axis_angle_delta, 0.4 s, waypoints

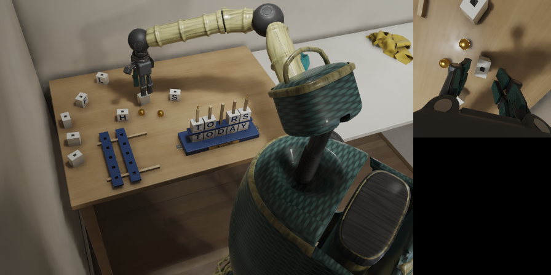R 850 -250 92, 0 0 -100, 94 -35 0, 56. Base. Camera -58 623 1178, 36 -56 -75, -80 -60 6

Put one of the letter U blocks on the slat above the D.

position: 0.1 0.0 -3.9; rotation: -0.38 -0.92 -0.09 0.1
base: 0.0 0.0 0.0
